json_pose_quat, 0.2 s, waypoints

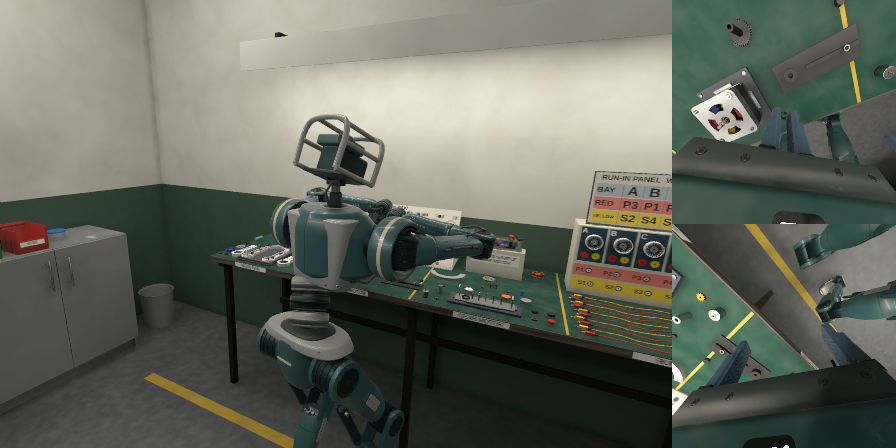R 319 -41 127, 2 0 -100, -97 26 -2, 100. L 440 95 127, 3 -1 -100, -40 -91 -1, 10. Base. Camera -785 -731 611, 72 65 -23, 67 -74 2
{"right": {"position": [0.319, -0.041, 0.127], "rotation": [0.006, -0.610, 0.792, -0.007], "gripper": 0.100}, "left": {"position": [0.440, 0.095, 0.127], "rotation": [0.000, 0.978, -0.207, 0.016], "gripper": 0.010}, "base": [0.000, 0.000, 0.000]}

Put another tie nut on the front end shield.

{"right": {"position": [0.320, -0.040, 0.127], "rotation": [0.004, -0.612, 0.791, -0.007]}, "left": {"position": [0.423, 0.125, 0.127], "rotation": [0.005, 0.998, -0.054, 0.014], "gripper": 0.000}}
